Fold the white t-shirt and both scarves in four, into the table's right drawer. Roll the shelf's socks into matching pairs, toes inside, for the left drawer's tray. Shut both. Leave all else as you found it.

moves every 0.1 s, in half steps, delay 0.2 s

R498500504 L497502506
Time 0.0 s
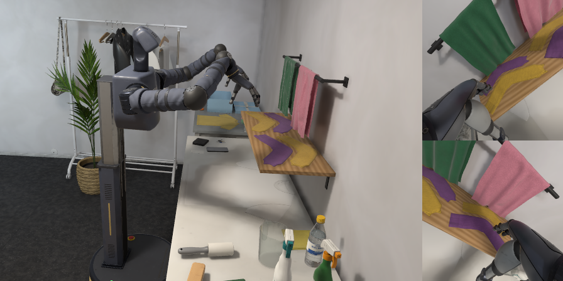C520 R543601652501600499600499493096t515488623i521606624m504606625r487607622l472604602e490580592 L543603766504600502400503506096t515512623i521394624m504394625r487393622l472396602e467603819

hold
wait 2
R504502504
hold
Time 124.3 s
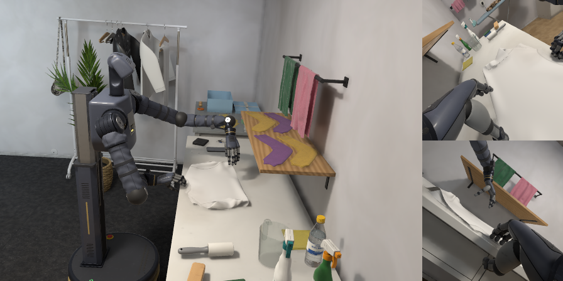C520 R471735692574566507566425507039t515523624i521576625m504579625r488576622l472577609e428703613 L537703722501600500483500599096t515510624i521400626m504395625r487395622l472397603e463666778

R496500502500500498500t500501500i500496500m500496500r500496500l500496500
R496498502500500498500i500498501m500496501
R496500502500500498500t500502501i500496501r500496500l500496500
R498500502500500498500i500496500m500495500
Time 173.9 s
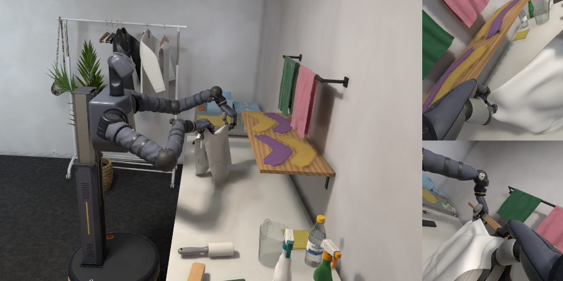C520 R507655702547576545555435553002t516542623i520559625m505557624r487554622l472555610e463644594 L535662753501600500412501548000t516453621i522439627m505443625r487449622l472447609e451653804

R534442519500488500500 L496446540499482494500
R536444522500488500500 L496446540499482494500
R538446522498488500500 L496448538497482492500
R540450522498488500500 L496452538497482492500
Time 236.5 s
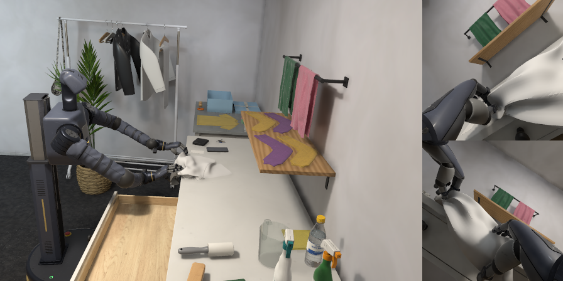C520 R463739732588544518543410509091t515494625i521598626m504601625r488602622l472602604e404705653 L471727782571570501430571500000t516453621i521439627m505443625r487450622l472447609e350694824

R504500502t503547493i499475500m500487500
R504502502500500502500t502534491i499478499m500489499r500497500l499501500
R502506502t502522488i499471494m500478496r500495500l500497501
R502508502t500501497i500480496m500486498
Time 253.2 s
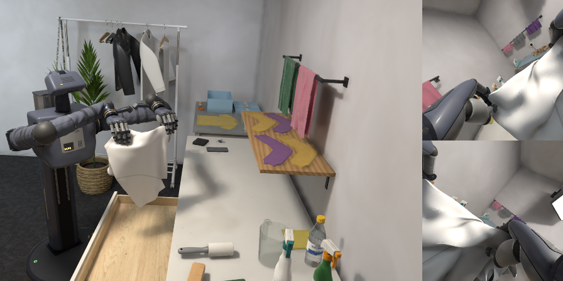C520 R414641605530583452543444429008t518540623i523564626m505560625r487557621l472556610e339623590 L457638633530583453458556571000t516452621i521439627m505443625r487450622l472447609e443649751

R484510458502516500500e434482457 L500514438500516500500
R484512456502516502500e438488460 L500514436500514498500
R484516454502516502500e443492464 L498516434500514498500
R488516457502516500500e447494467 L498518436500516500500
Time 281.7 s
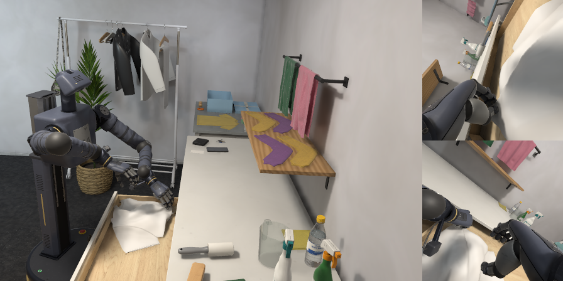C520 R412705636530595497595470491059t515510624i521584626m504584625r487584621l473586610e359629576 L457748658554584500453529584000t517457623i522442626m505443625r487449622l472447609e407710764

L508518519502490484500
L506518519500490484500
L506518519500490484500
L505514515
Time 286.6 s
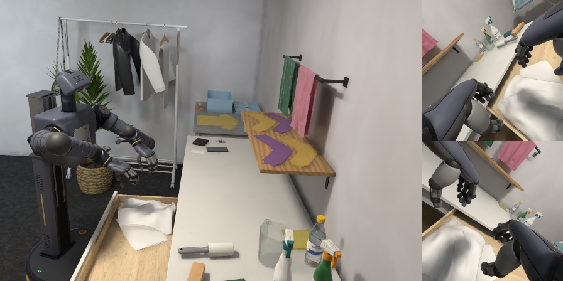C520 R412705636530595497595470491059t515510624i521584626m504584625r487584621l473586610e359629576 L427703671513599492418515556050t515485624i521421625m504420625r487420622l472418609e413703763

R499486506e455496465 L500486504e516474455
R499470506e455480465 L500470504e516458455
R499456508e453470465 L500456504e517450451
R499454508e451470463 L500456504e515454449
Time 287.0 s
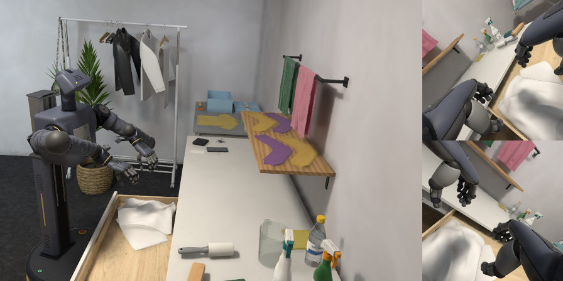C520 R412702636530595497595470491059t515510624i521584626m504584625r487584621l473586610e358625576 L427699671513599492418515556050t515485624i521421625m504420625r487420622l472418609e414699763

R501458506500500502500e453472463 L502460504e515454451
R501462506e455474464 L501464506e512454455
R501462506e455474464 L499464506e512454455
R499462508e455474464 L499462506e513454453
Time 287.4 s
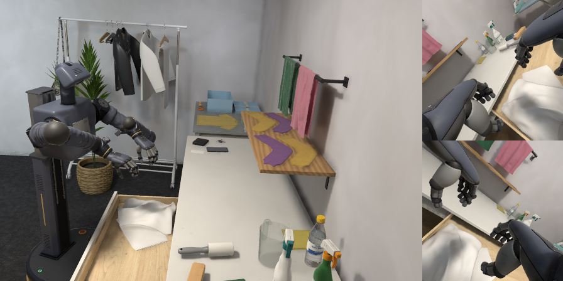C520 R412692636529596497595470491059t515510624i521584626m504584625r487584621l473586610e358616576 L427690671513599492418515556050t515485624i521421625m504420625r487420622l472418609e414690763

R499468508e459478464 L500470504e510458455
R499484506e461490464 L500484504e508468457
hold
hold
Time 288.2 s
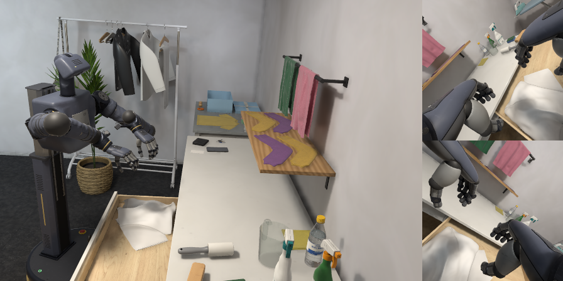C520 R412686636529596497595470491059t515510624i521584626m504584625r487584621l473586610e359609576 L427683671513599492418515556050t515485624i521421625m504420625r487420622l472418609e413682764

R503502510500500500500
R507504515502498500500
R508504519504496500500e456526460
R510504521506494501500e454532457
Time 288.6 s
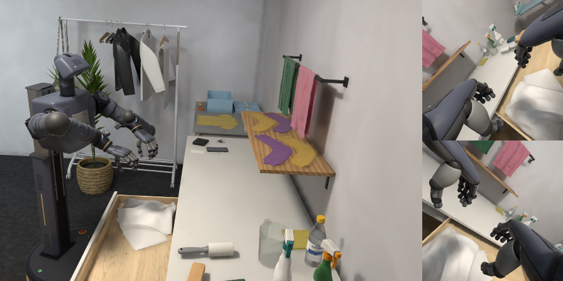C520 R413686637529596498595470492059t515510624i521584626m504584625r487584621l473586610e360609576 L427683671513599492418515556050t515485624i521421625m504420625r487420622l472418609e413682763

R514506525506494501500e460534460
R519508530508492499500e463538462
R521510534508490499500e464544460
R525508535510490499500e464546460
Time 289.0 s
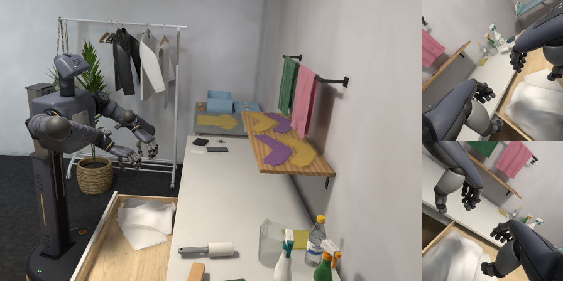C520 R416687642530595505595471495059t515510624i521584626m504584625r487584621l473586610e361614575 L427683671513599492418515556050t515485624i521421625m504420625r487420622l472418609e413682763

R527506537512488499500e462550460
R529506537512488497500e463554462
R531508537514488497500e462558460
R535506538517488496500e461560462
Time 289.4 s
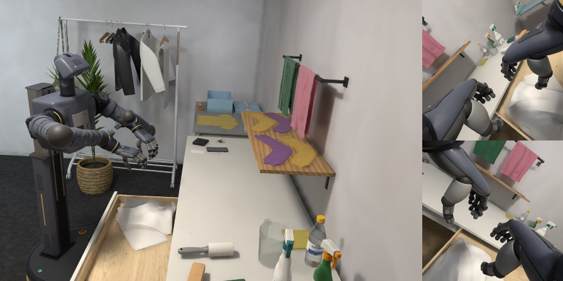C520 R422688649530594515595470501059t515510624i521584626m504584625r487584621l473586610e362623574 L427683671513599492418515556050t515485624i521421625m504420625r487420622l472418609e413682763

R537506534517488494500e461564466
R537506530517488494500e461566468
R538508524517488494500e457566470
R538508520517490492500e456570474
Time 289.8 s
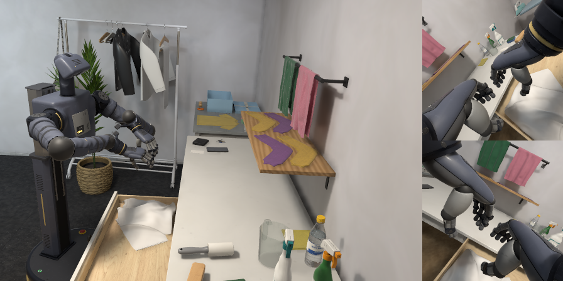C520 R430689655531591529594466506059t515510624i521584626m504584625r487584621l473586610e362636572 L427683671513599492418515556050t515485624i521421625m504420625r487420622l472418609e413682764

R537508516517492490500e454574477
R531512513517492490500e452572479
R525514512517492490500e451570483
R519514514517492490500e449572487
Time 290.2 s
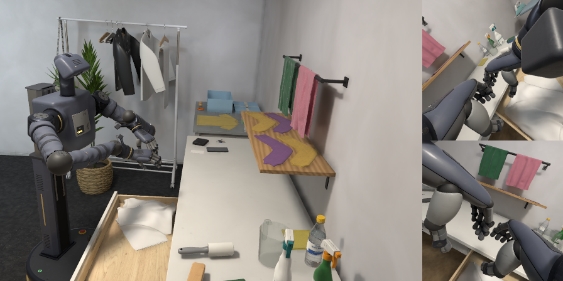C520 R438690658534584542591459508059t515510624i521584626m504584625r487584621l473586610e359651572 L427683671513599492418515556050t515485624i521421625m504420625r487420622l472418609e413682764

R511512515517492490500e447572491
R502510516517492490500e444570495
R494508518519492488500e442566498
R488506517519494488500e440564502
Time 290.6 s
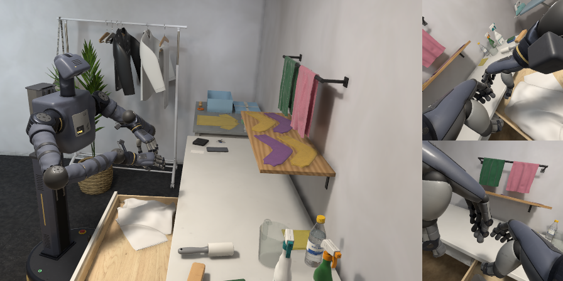C520 R441692661538575554587451508059t515510624i521584626m504584625r487584621l473586610e352669573 L427683671513599492418515556050t515485624i521421625m504420625r487420622l472418609e413682763

R487504513517498488500e435562506
R485506505517500488500e433558508
R485508492517502488500e427550507
R484512482515506487500e423546507
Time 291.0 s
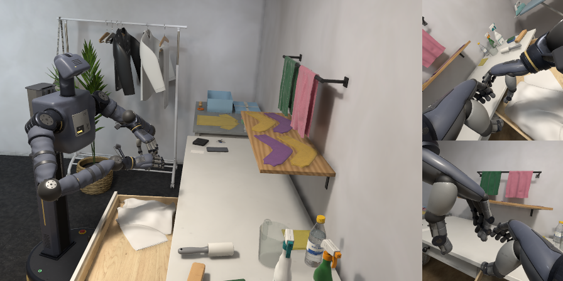C520 R439691662543563565582442502059t515510624i521584626m504584625r487584621l473586610e342685579 L427683671513599492418515556050t515485624i521421625m504420625r487420622l472418609e413682764

R483514472513510485500e421538506
R480520462511514487500e419532506
R477524452507516489500e415524508
R473530443505518488500
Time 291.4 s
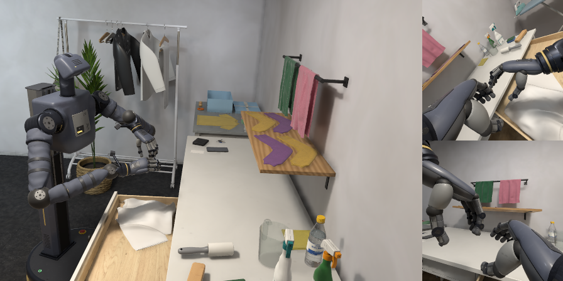C520 R436693655553551567575435490059t515510624i521584626m504584625r487584621l473586610e326698585 L427683671513599492418515556050t515485624i521421625m504420625r487420622l472418609e413682763

R470534437503520488500
R464540432499522492500
R461542428495524493500
R453544425493524493500
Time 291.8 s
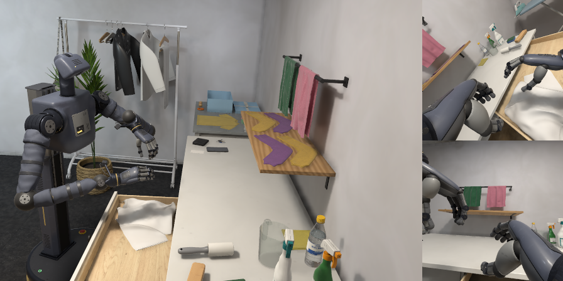C520 R430700640567546559567429479059t515510624i521584626m504584625r487584621l473586610e307705592 L427683671513599492418515556050t515485624i521421625m504420625r487420622l472418609e413682764

R447546425490524495500
R441546424488524499500
R437544426486524499500
R433540427484522500500e436474502
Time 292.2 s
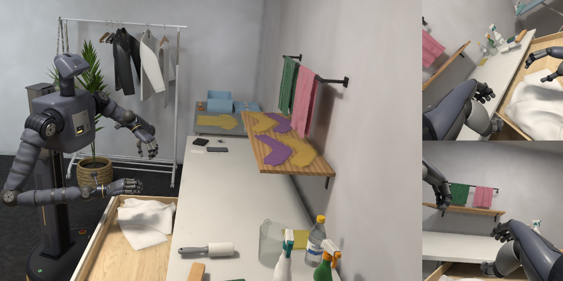C520 R419709621577547542560425472059t515510624i521584626m504584625r487584621l473586610e288705600 L427683671513599492418515556050t515485624i521421625m504420625r487420622l472418609e413682764

R431538429484522502500e440468496
R428534433482520502500
R428532437482518504500
R427528441482518504500
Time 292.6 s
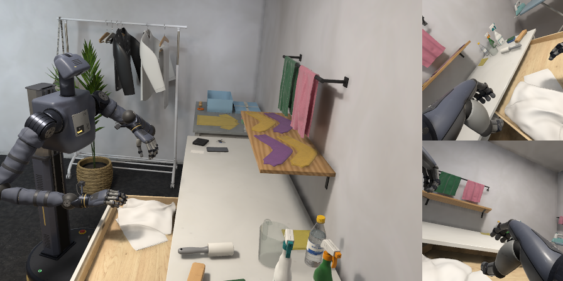C520 R405717604582552523556422472059t515510624i521584626m504584625r487584621l473586610e272700606 L427683671513599492418515556050t515485624i521421625m504420625r487420622l472418609e413682764

R429522447482516504500
R432520451479514506500
R436516456481512506500
R439512462483510506500
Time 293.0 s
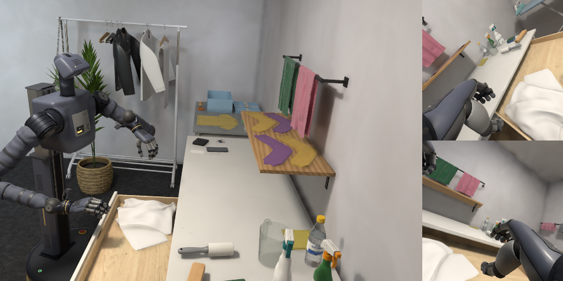C520 R389722590582557505556421477059t515510624i521584626m504584625r487584621l473586610e260693611 L427683671513599492418515556050t515485624i521421625m504420625r487420622l472418609e413682764

R443508466483508506500
R449506471485508507500e486472475
R456504476487506505500
R464502480488504503500
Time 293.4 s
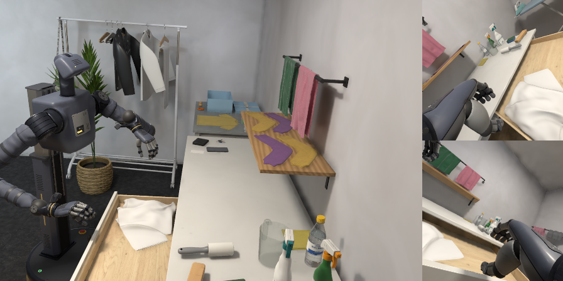C520 R377723581579561493559421483059t515510624i521584626m504584625r487584621l473586610e252686614 L427683671513599492418515556050t515485624i521421625m504420625r487420622l472418609e413682764

R469502487490504503500
R475502492494504503500
R482502496496502502500
R490502499496500502500
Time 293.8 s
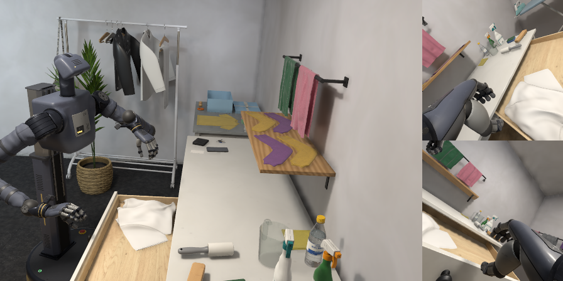C520 R370723577577562486561421487059t515510624i521584626m504584625r487584621l473586610e248682616 L427683671513599492418515556050t515485624i521421625m504420625r487420622l472418609e413682763

hold
R500502504500500500500
hold
R497502506
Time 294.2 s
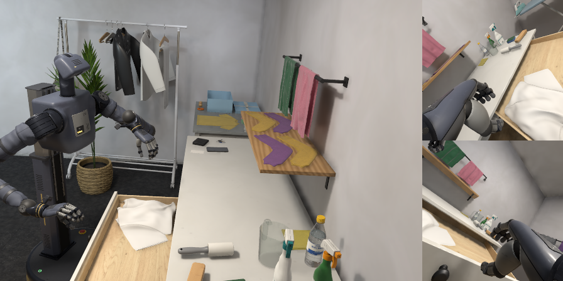C520 R369723576577562484561422488059t515510624i521584626m504584625r487584621l473586610e248682616 L427683671513599492418515556050t515485624i521421625m504420625r487420622l472418609e413682763

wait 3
R497502506
hold
hold
R499502506
hold
R497506506t501504500i500498500m500499500r500497500l500497500 L500526500500496502500t500505500i500495500m500496500r500496500l501496500
R497514506t501517498i500492499m500496499 L501564490500492502500
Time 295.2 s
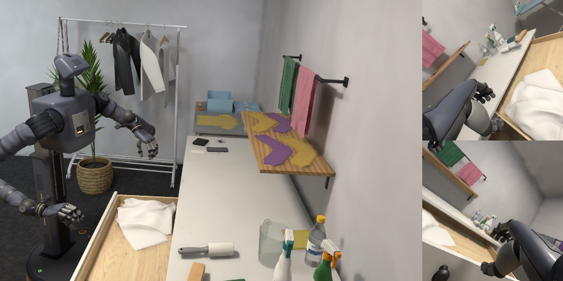C520 R369723576577562485561422488059t515510624i521584626m504584625r487584621l473586610e248682616 L427683671513599492418515556050t515485624i521421625m504420625r487420622l472418609e413682763

R499520506t500505500i500495500m500495500r500495500l500497500 L500592482500488500500t500507500i500493500m500493500r500493500l500494500
R499524506t500502500i500496500m500495500r500495500l500497499 L500598480500488500500t500507500i500494500m500494500r500494500l500494499
R500528504t500500501i500496501m500496501r500495500 L500594482500488500500t501507500i500494500m500494500r500494500l500495499
R500530504i500496500m500495500r500495500l500497500 L500590482498488500500t501508500i500493500m500493500r500493500l500495498e485530446
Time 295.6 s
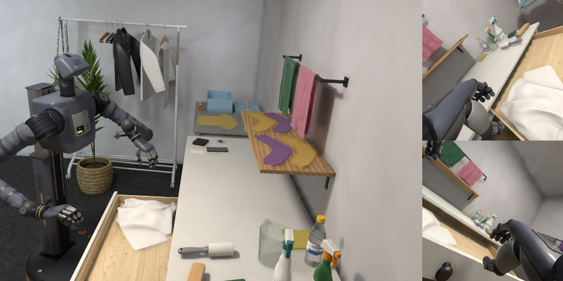C520 R369727576577562484561422488046t515518624i521578625m504579625r487580621l473582610e249683617 L427699667512599493414514550064t514492624i521414625m504414625r487413622l472410609e408689763

R500532504i500495500m500495500r500495500l500494500 L500586484498486500500i500494500m500494500r500494500l500495498e487526445
R499534506t500504500i500495500m500495500r500495500 L500582484500486502500t500508500i500492500m500492500r500492500l499493497
R501536506t500504500i500494500m500495500r500495500l500490500 L498580484500488502500i500494500m500494500r500494500l499493497
R502540504t500504500i500494500m500495500r500495500l499495500 L498578484500486500500t500506500i500494500m500493500r500493500l499493497
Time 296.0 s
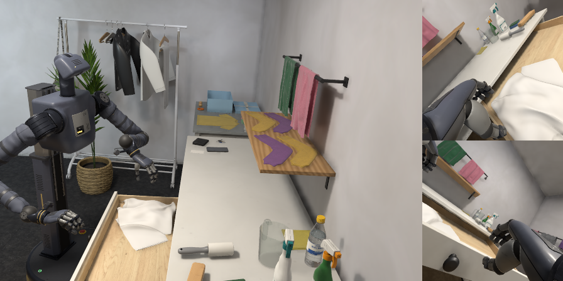C520 R369733576577562485561422488038t515520625i521573626m504574625r487573621l473576609e251686617 L427717663512599495410513541080t515501624i521406625m504406625r487405622l473406608e402696760

R502546504t500509500i500494500m500495500r500495500l499495500 L496576482500484500500t500506500i500495500m500494500r500494500l500494497
R502552504t500504500i500494500m500495500r500495500l500495500 L496572482500484502500i500496500l500496498
R504550504t500510500i500494500m500490500r500495500l500495500 L497566486500486502500t500504499i500497499m500496499r500496499l500497498e488514433
R504544504t500504500i500494500m500495500r500495500l500495500 L499558494500486502500m500498500
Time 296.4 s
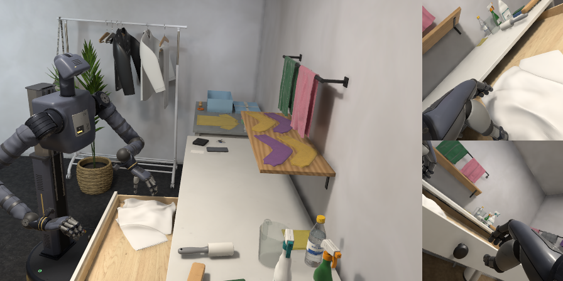C520 R370743576577562485561422488024t515528625i521565626m504568625r487567621l472569609e255691617 L427734658512599496406512531096t515509624i521397625m504398626r487397622l472399604e396702754

R505536507t500505500i500494500m500495500r500495500l500495500 L498552500500490500500
R505528507t500503500i500497500m500498500r500495500l500494500 L498548502
R505526507t501513496i499493498m500496499r500494500l500494500 L500542502
R506522505t499503500i500497500m500496500r500497500l500497500 L500538504
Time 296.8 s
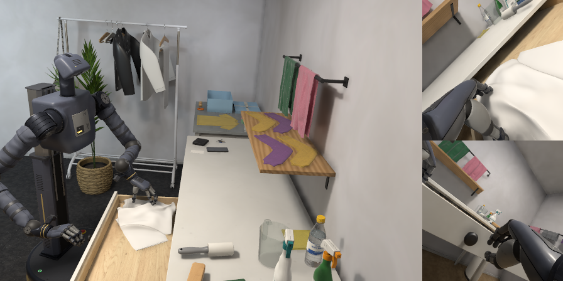C520 R371751577577562484561422488012t516533625i521558626m504561625r487561622l472562609e259695617 L426745657511599498404512524096t515511623i521400626m503396625r487395621l473400605e393705751

R506518503t499503500i500495500m500495500r500495500l500495500 L500532504
R504512504i500497500m500496500r500495500l500495500 L500522504
R499508506t500503501i500495500m500495500r500495500l500495500 L498514504m501500500
Rt500504500m500495500r500495500l500496500 Lt500499501
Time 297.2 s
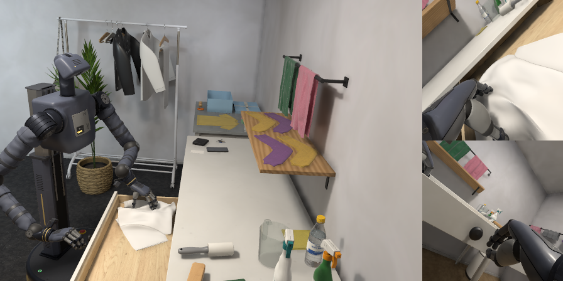C520 R373755576577562485561422488001t515538624i521553626m504556625r487555622l472556609e262697617 L427751657511599497404512524096t515511623i521400626m503396625r487395621l473400605e391706751

R500502504t500505500r500497500l500498500 L500506504i500495498
Rt501514495i499492497m501496498 Lt501499500i500494498
Rt503524490i499487494m501494497 Li500493498
R500500504t503524489i499486494m501494497 Li500493498r501500501
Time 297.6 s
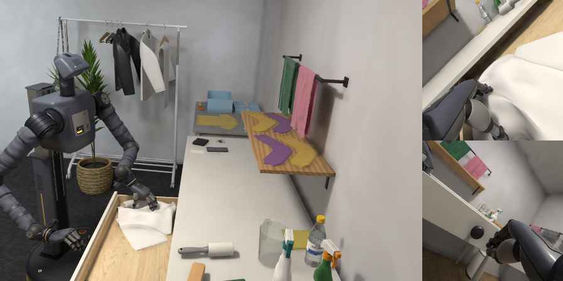C520 R373755577577562485561422488000t515542625i521551626m504551625r487551622l472553609e262698617 L427751657512599497404512524096t515510623i521399626m504396625r487395621l473400605e391706751

L497496506500502500500t500499501i500499500m500502500r501502501l499498499
Rt502514494i498491496m500496498 L497484508498508500500t500498501i500503501e519488474
Rt501503498i497496498m499499499 L499462510498512500500t500498501i500505501m500503500r500504500l500499499e528482481
Rt500499499i498499499m499500500 L501438512498514498500t500492502i500503501r500505500l500501500
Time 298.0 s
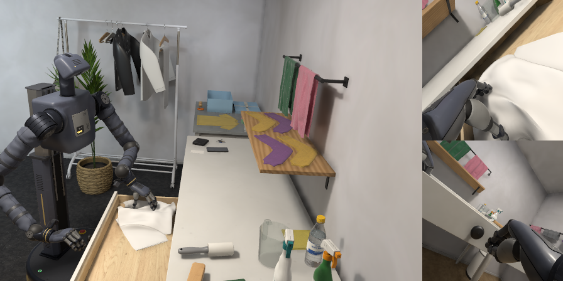C520 R373755576577562485561422488000t515546623i524550626m505550625r487551622l472553609e262697617 L426750657512599497404512527096t515509624i521396625m504397625r488396622l472400605e392705753

L500424516500514498500t500475503i500510503m500507501r500505500
L500420518500514498500t501459500i499519503m500511500l499500500
L500420520500514500500t500505498i500501499m500502499l499500500e538472482
Rm501499500 L501422526500516500500t500515497i500496498m500502499r500504500e540468486
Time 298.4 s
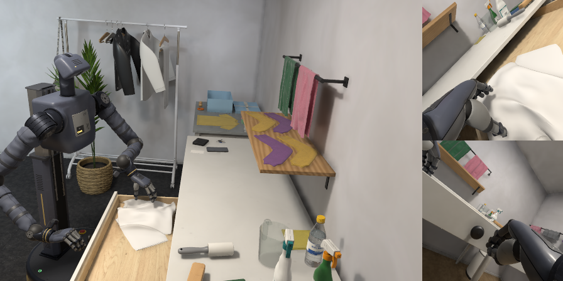C520 R373755576577562485561422488000t514543623i522552625m504551625r487551622l472553609e262698617 L426734659513599495408514537066t515486627i521407628m504404626r488402622l473404607e397701758

L503422530498518500500t500517498i501499498m500504500l500504502e539468490
L502422536498518500500t500490499i500495500m500493501r500491500l499490495e539466494
L504420541500516500500t500500499m500503500r500502500l500502501e539462494
L504416545500516500500t500498500i500507499m500505500r500510499e539460494
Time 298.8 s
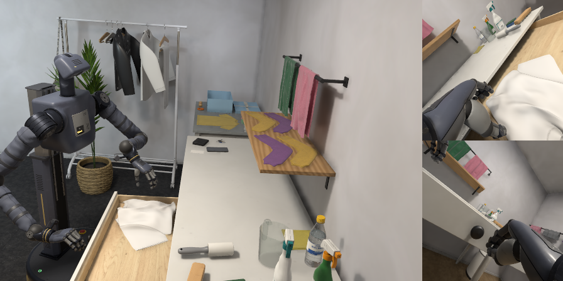C520 R373755576577562485561422488000t514542623i522552625m504550625r487551622l472553609e262698617 L427717665512599493413514548074t515495625i521407626m504406626r488403622l472406607e403694765

L504434537500514500500t500500499i500508499m500511499r500509499l500508503
L502470520t500497500i500507499m500505500r499510499l500504502
Rt500503500 L501496508i500500499m500505500l500505501
Li500503500r500505500
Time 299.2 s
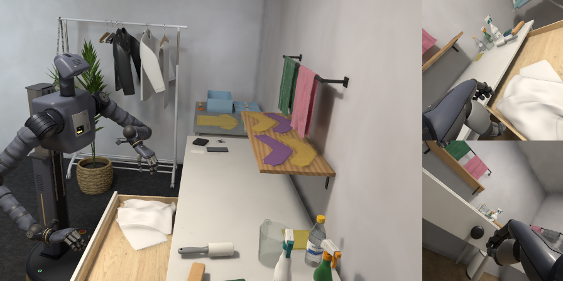C520 R373755577577562485561422488000t514542623i522552625m504550625r487551622l472553609e262698617 L428703671512599492418514556065t515491624i521411626m504412625r488410621l472410609e407687772

hold
Li500504500
Lt500487499i500506500m500504499
L502506504t500500499i500502500m500501500
Lt500502500
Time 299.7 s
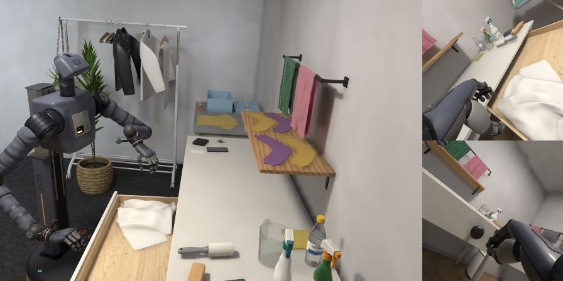C520 R373755576577562485561422488000t514543624i522552625m504550625r487551622l472553609e262698617 L428703671512599492418514556061t515491625i521414626m504415625r488415621l473413609e407687772

hold
hold
hold
R504500504
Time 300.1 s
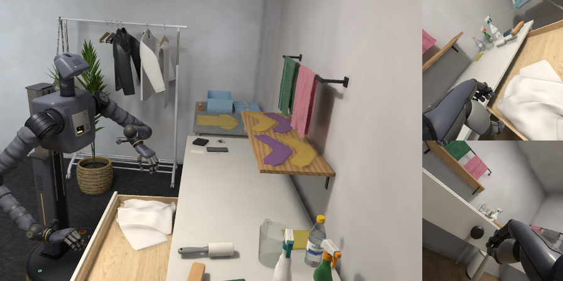C520 R373755576577562485561422488000t514543624i522552625m504550625r487551622l472553609e262698617 L428703671512599492418514556060t515491625i521416626m504416625r488415621l473413609e407687772

R510498505
R514498505
R516498506
R518500506
R520500504
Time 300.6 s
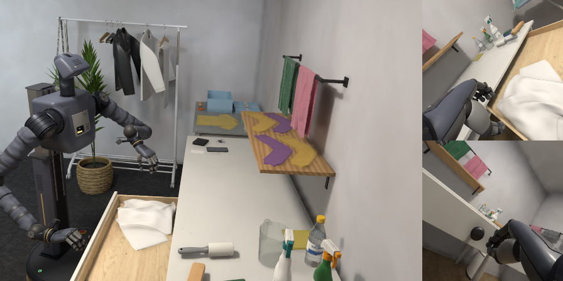C520 R375755576577562485561422488000t514543624i522552625m504550625r487551622l472553609e263699616 L428703671512599492418514556060t515491625i521416626m504416625r488415621l473413609e407687772

R522500504
R524500504i499497500
R527502507
R536502505
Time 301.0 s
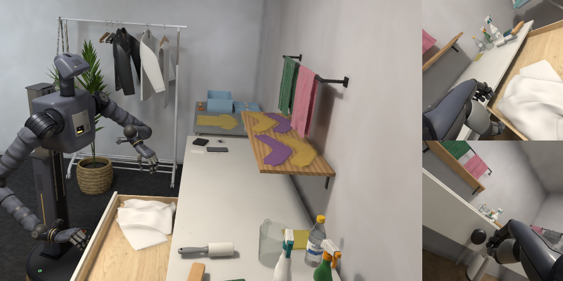C520 R380755576577562485561422488000t514542624i522550625m504550625r487551622l472553609e266700616 L428703671512599492418514556060t515491625i521416626m504416625r488415621l473413609e407687772

R542502504i500501500
R544502504t501504498 L504504504498500500500
R546502506i501501500
R548502507
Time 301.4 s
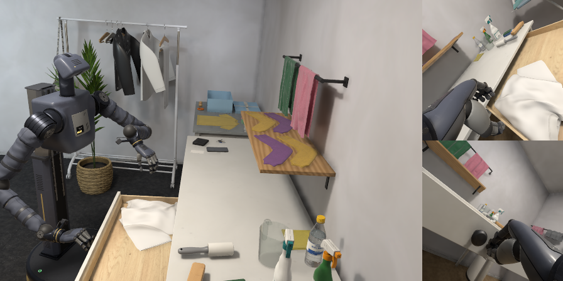C520 R386755576577562485561422488000t513541624i521549625m504550625r487551622l472553609e271703615 L428703671512599492418514556060t515491625i521416626m504416625r488415621l473413609e407687772

R552502505
R556500505i500502501
R558500506
R560500506t501503499
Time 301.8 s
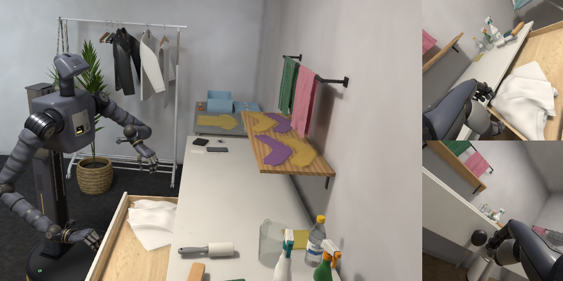C520 R396755576577562485561422488000t513541624i522548624m504550625r487551622l472553609e278707614 L428703671512599491418515556060t515491625i521416626m504416625r488415621l473413609e406687772

R564502506
R568500507i501503501
R570500505t500504499
R572502505
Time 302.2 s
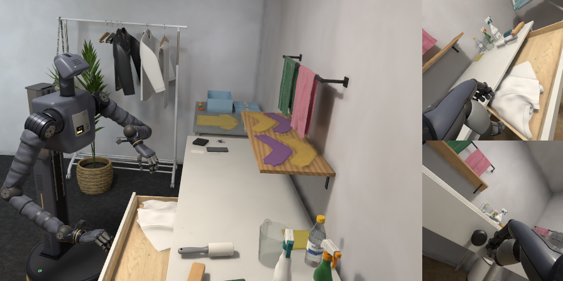C520 R409755577577562485561422488000t513540624i521548625m504550625r487551622l472553609e289711612 L428703671512599492418515556060t515491625i521416626m504416625r488415621l473413609e406687772

R576502507
R572500507
R548500507
Rt500503499
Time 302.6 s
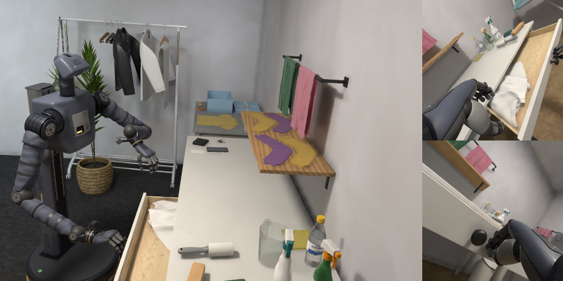C520 R423755577577562485561422488000t513541624i522548625m504550625r487551622l472553609e302714611 L428703671512599492418515556060t515491625i521416626m504416625r488415621l473413609e406687772

Ri500501500
Rt500502499
hold
Ri500499500
